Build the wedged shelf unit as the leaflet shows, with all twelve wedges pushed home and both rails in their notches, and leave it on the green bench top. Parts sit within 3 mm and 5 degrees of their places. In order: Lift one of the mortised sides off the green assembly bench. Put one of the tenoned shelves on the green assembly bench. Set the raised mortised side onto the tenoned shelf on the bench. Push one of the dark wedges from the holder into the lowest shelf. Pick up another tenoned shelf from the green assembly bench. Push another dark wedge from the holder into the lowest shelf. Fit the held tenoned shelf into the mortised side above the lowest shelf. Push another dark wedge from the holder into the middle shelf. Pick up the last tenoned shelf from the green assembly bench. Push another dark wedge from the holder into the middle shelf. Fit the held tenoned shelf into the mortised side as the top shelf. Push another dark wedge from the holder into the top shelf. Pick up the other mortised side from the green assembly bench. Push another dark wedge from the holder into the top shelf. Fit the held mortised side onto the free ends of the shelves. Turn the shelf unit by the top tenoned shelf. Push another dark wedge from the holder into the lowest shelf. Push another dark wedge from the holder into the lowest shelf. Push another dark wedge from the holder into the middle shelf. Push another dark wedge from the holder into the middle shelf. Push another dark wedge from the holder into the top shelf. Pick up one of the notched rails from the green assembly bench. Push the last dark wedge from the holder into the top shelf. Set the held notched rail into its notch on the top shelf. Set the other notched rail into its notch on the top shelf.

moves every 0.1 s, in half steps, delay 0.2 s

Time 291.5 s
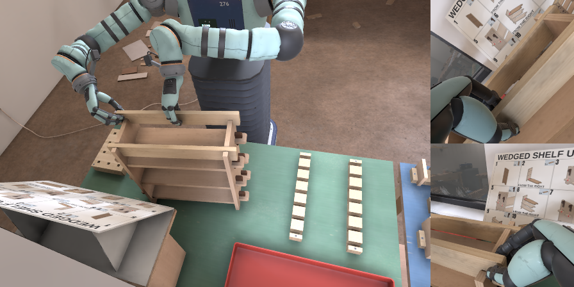C553 R417637383573567489486499401006t513529604i517547605m502548605e366640474 L457640377505600493512506599007t514471604i519453606m504451604e532612407

R503508501
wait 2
R502504499t501520492i500486494m501493497 L501502502
R500500500t500506498i500496498m500498499
R501498502t500499500i499501500m500501500
Rt500499500i499501500m500501500
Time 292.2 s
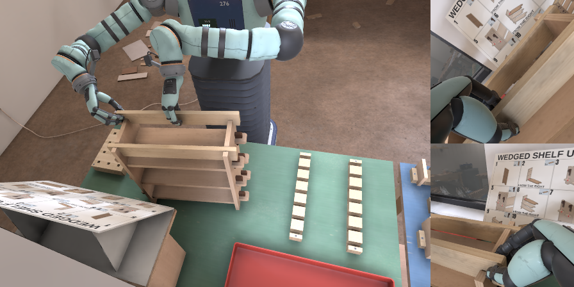C553 R417637383573567489486499401006t513529604i518547605m503548605e366640474 L457640377505600493512507599007t514471604i519453606m504451604e532612407

R501496502t500498500i499501500m500502500
R499494503t500498500i500502500m500502500
R488484504t500494500i500507500m500506500
R479476506t500493500i500508500m500507500 L504496503
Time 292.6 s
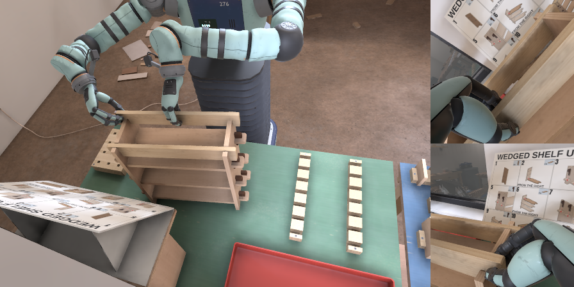C553 R417637383573567489486500401011t513526604i517550605m502550605e366640474 L457641377505600493512506599007t514471604i519453606m504451604e532613407

R473476514500496500500t500495500i501506500m501506500e499496503
R474482520501490497500t500499500m501503500
R480500526500480496500
R486516534500472496500
